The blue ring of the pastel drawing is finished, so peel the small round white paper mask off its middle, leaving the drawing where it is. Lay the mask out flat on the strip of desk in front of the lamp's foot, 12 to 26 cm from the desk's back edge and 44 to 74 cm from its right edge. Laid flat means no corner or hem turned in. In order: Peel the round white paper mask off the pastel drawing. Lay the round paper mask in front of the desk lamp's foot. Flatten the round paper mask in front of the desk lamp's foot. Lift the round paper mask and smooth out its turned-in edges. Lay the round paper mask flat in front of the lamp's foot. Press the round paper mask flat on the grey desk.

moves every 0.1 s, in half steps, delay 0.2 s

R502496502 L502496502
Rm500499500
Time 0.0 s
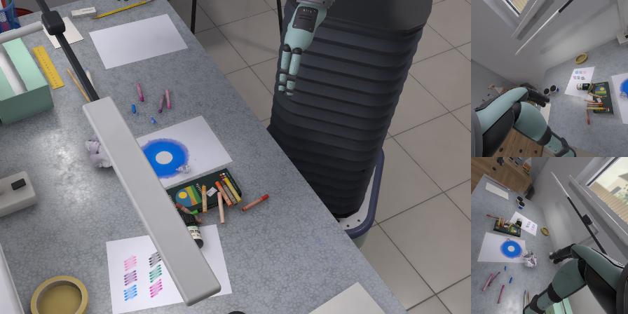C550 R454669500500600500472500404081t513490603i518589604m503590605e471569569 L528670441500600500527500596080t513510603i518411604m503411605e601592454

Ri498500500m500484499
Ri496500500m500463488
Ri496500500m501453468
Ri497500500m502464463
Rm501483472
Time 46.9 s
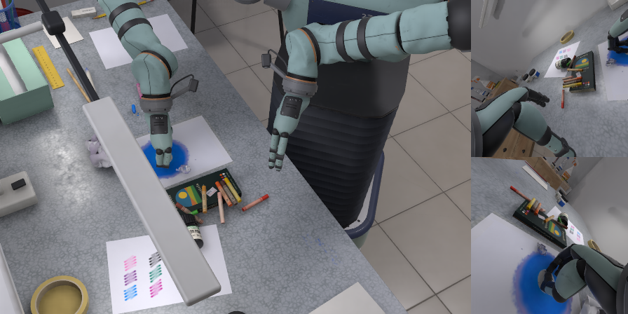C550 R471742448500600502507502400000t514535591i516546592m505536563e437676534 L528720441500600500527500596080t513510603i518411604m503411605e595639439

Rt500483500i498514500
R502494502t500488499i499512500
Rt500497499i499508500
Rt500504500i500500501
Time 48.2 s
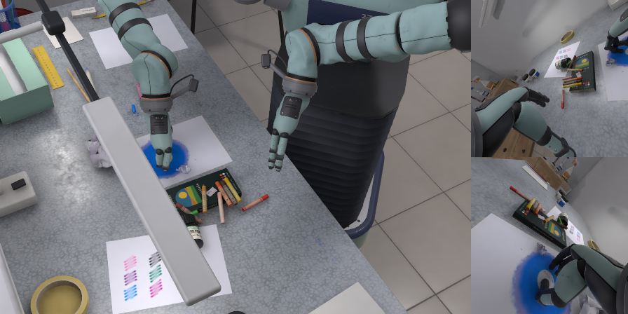C550 R471742448500600502507502400011t514522590i514557592m505536563e437676534 L528720441500600500527500596080t513510603i518411604m503411605e595639439

R498494494486500500500
R500494492486500500500
R502496492
R502498494
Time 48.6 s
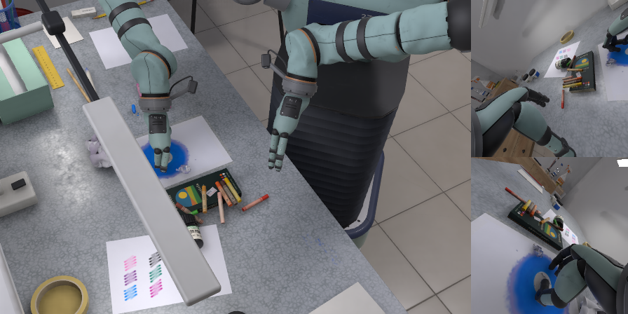C550 R470742446500600492507492401012t514522590i514557592m505536563e437676535 L528720441500600500527500596080t513510603i518411604m503411605e595639439

R502498494498500500500
R502496494
R504496496
R504496496
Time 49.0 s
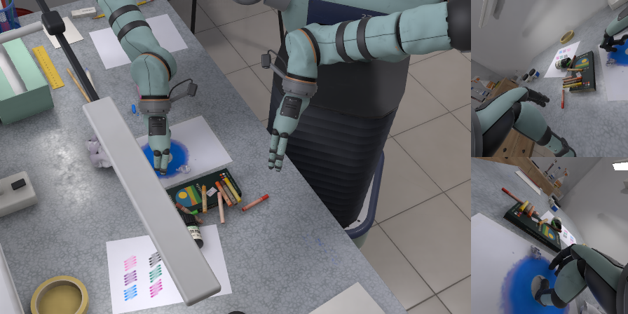C550 R470742444501600491507491401012t514522590i514557592m505536563e436678534 L528720441500600500527500596080t513510603i518411604m503411605e595639439

R502498496
R502498496
hold
hold
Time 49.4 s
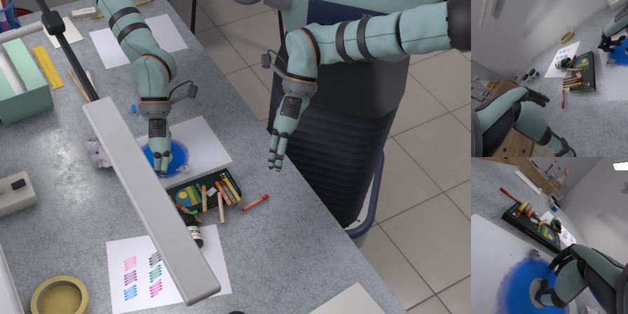C550 R470742443501600491507491401012t514522590i514557592m505536563e436679534 L528720441500600500527500596080t513510603i518411604m503411605e595639439

hold
R502496504
R500494506502500500500
R500494508
R500498510
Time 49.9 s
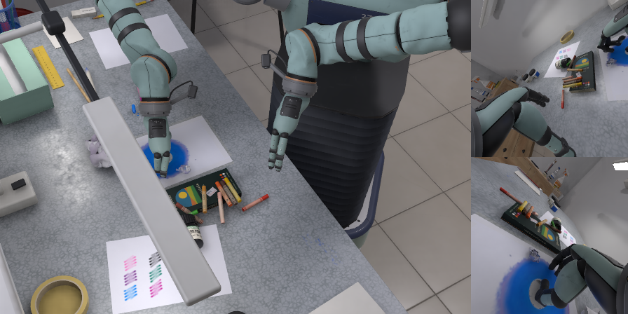C550 R470742443501600491507491401012t514522590i514557592m505536563e436679534 L528720441500600500527500596080t513510603i518411604m503411605e595639439

R502500508
R502502504
R502502502
R502502502
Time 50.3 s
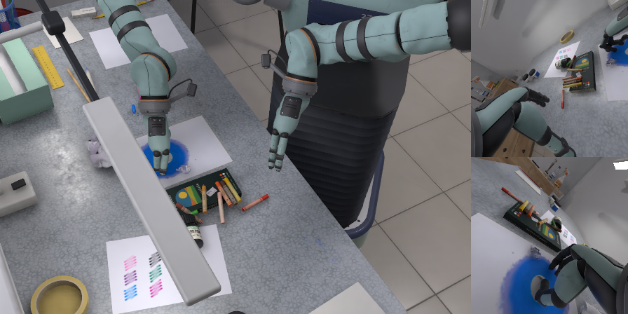C550 R470742444501600492507492401012t514522590i514557592m505536563e436678534 L528720441500600500527500596080t513510603i518411604m503411605e595639439

hold
Rt500499501
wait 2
R502500498t500498502
R502502496
R502502496
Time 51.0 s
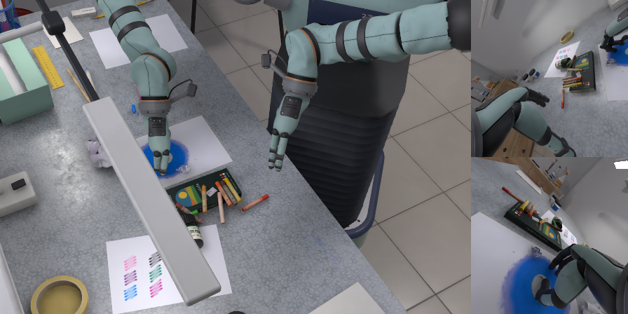C550 R470742444501600492507492401011t514522590i514557592m505536563e436678534 L528720441500600500527500596080t513510603i518411604m503411605e595639439

R502502496
R502502494
Rt501500501
R500504494
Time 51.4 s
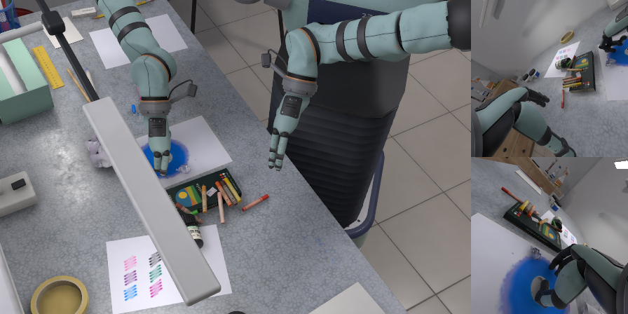C550 R470742444501600492507492401013t514521591i514557592m505536563e436679534 L528720441500600500527500596080t513510603i518411604m503411605e595639439

R500504492t501501501
R502504490
Rt500503501
R502504492t500504500
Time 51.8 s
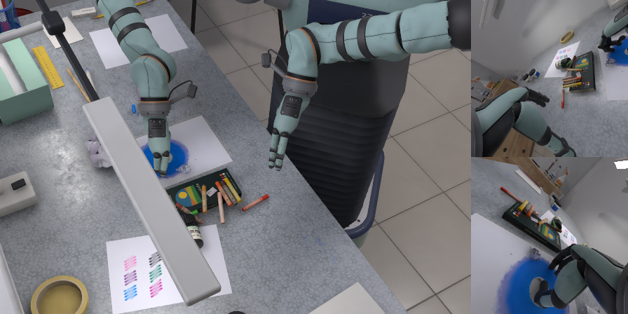C550 R470742443501600492507492401014t514520591i514557592m505536563e436680533 L528720442500600500527500596080t513510603i518411604m503411605e595639439

R502504492
R502506492
R502504492t501505500
R500504492t501506499
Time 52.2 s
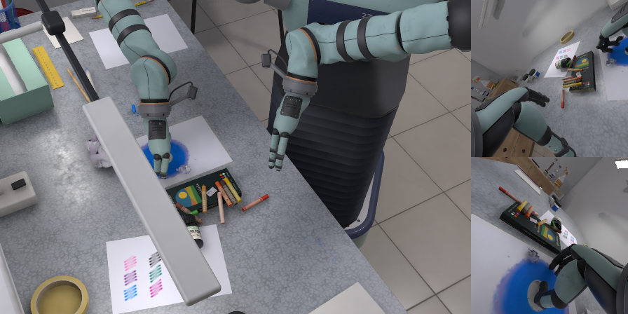C550 R470742442501600492507492401015t514519591i514557592m505536563e436681532 L528720441500600500527500596080t513510603i518411604m503411605e595639439

R500504492t501506499
R502504492t501507499
hold
R502502496
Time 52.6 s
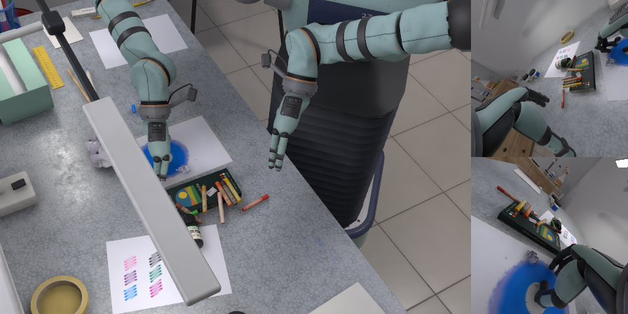C550 R470742440501600492507492401013t514521590i514557592m505536563e436682531 L528720441500600500527500596080t513510603i518411604m503411605e595639439

hold
hold
hold
R500492506502500500500
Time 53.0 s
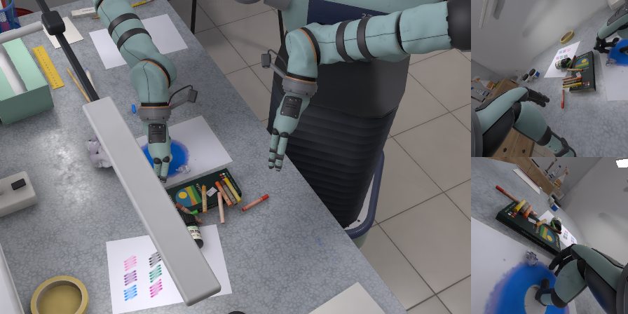C550 R470742440501600492507492401010t514524590i514557592m505536563e436683531 L528720441500600500527500596080t513510603i518411604m503411605e595639439

R500486514506500500500
R502488526510500502500t500498500
R501494536512500502500
R499500532510500500500t499496501
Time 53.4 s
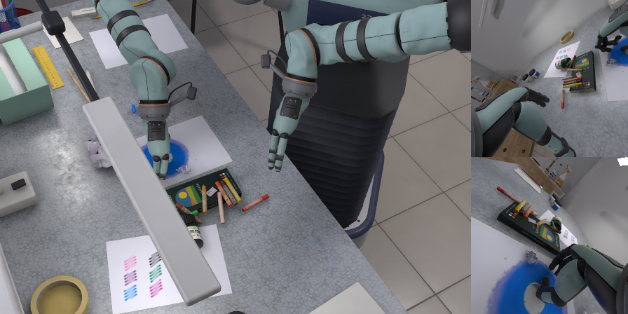C550 R470741443500600496507496400008t515526590i514557592m505536563e436679532 L528720441500600500527500596080t513510603i518411604m503411605e595639439

R500504520508500500500
R502504508506500500500
R502500502
hold
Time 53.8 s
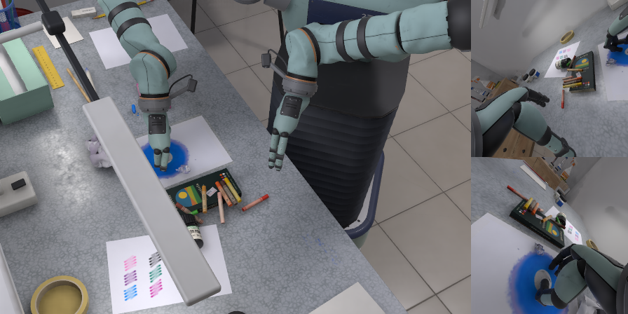C550 R470742447500600503507503400012t514522591i514557592m505536563e437676533 L528720441500600500527500596080t513510603i518411604m503411605e595639439

hold
R500492504504500502500
R500488508510500502500
R500488514510500502500
R502492516508500502500
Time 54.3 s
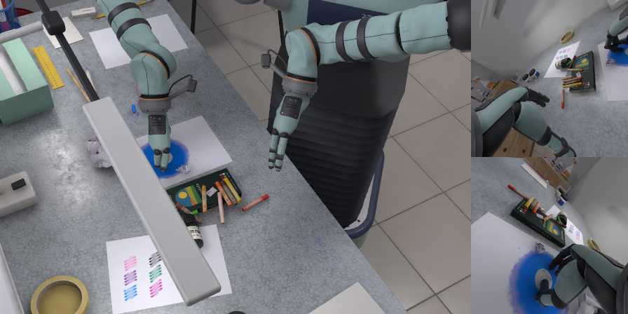C550 R469741448499600505507505400012t514522591i514557592m505536563e437675533 L528720441500600500527500596080t513510603i518411604m503411605e595639439

R502494514506500500500
R502498512
hold
R500500502
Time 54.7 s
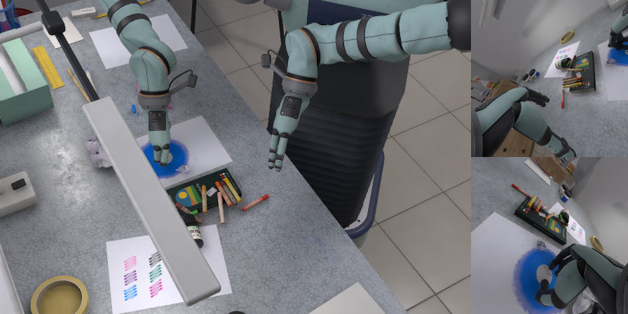C550 R469740451499599511507511401012t514522591i514557592m505536563e437673534 L528720441500600500527500596080t513510603i518411604m503411605e595639439

hold
R502498502
hold
hold
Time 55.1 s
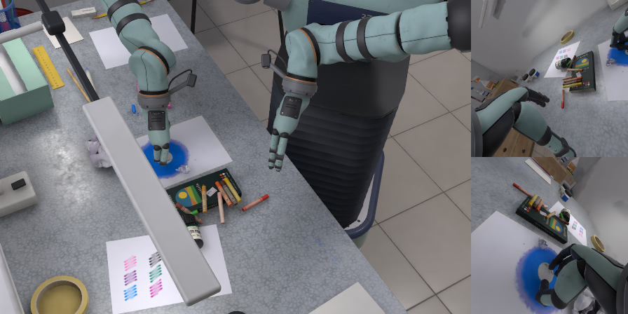C550 R469741452499599511507511401012t514522591i514557592m505536563e437673534 L528720441500600500527500596080t513510603i518411604m503411605e595639439

hold
R502498502
R502500502
R502502502
hold
R502500500
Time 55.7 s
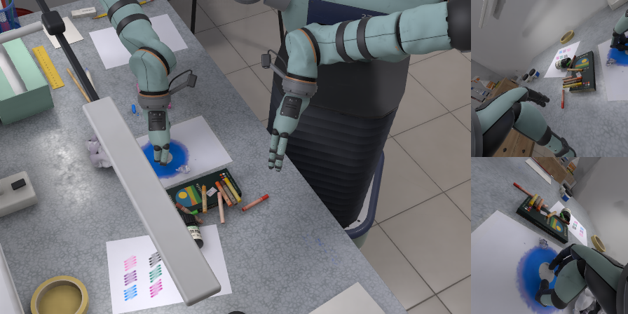C550 R469742452499599511507511401012t514522591i514557592m505536563e437674534 L528720441500600500527500596080t513510603i518411604m503411605e595639439

R502502500
R502502502
R502504502
R502506502
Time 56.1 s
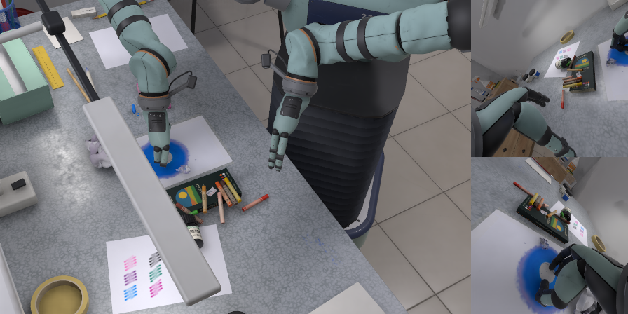C550 R469742451499599511507511401012t514522591i514556591m505536563e437674534 L528720441500600500527500596080t513510603i518411604m503411605e595639439

R502496502500500500500
Ri499502502
R502498502
hold
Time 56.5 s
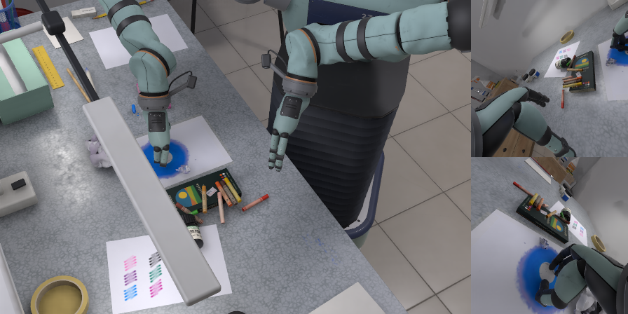C550 R469742451499599510507510401012t514522591i514556591m505536563e437674534 L528721441500600500527500596080t513510603i518411604m503411605e595639439

Ri500502501
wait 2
R502502502
R502504502i499502501
hold
R502504502
R502506502t500500499i499503502
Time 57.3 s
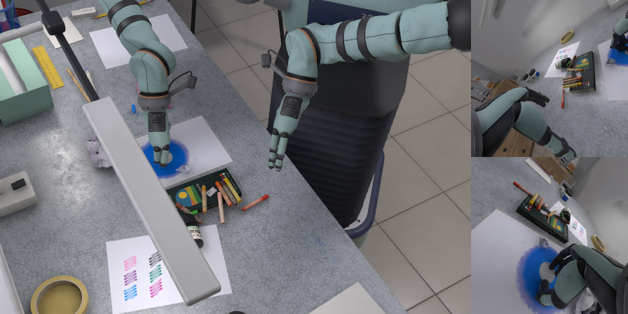C550 R469742451499600510506510401012t514522591i514556591m505536563e437674534 L528720441500600500527500596080t513510603i518411604m503411605e595639439

R502506500
hold
R502506498i499504503
hold
R504506498i499505504
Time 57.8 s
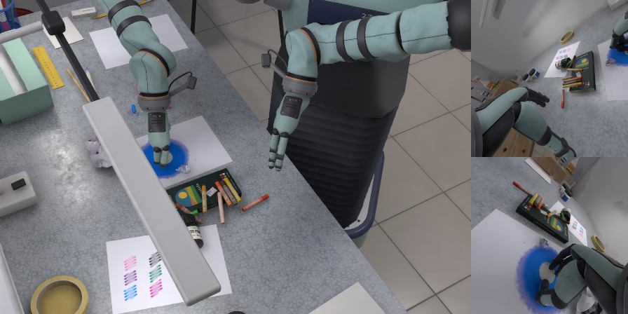C550 R469742451499600510506510401011t514522590i515555590m505536563e437675533 L528720441500600500527500596080t513510603i518411604m503411605e595639439

R504504498i498506504
R504506498i498508505
R504506498i498509505
R504506498i498510505
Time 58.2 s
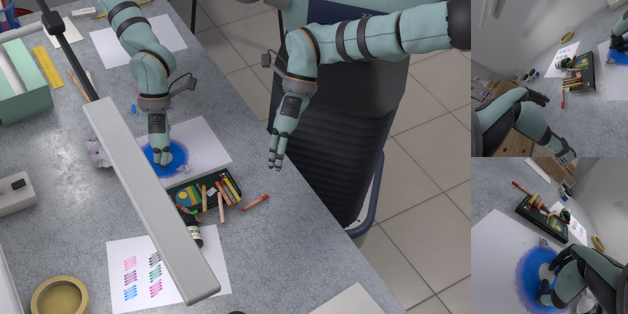C550 R469743450499600510506510401010t514522590i515553590m505536563e437676533 L528720441500600500527500596080t513510603i518411604m503411605e595639439

R502506498i498511505
Ri498512505
Ri498513505
Ri497514505
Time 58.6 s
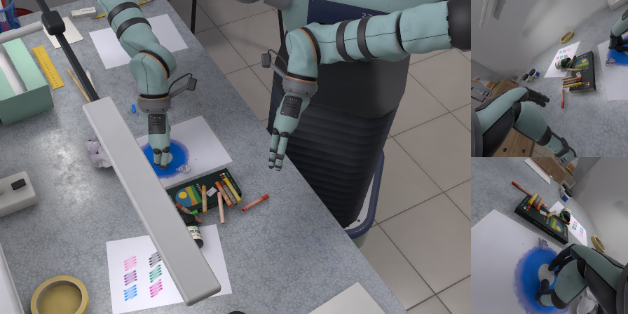C550 R469742450499600510507510401011t514522590i515554590m505536563e437676533 L528720441500600500527500596080t513510603i518411604m503411605e595639439

hold
R502506498i497515505
R502506496i497515505
R502506494i497516505
R502506494
R502504492i497517505
R502506492
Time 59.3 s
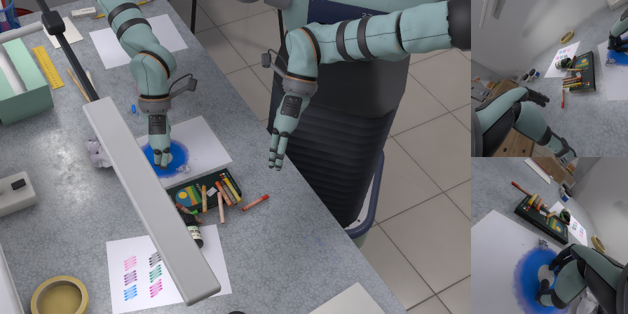C550 R469742450499600510507510401011t514522590i515554590m505536563e436677532 L528720442500600500527500596080t513510603i518411604m503411605e595639439

R502506492i497519506
R502504490
Ri496521506
Ri497521505
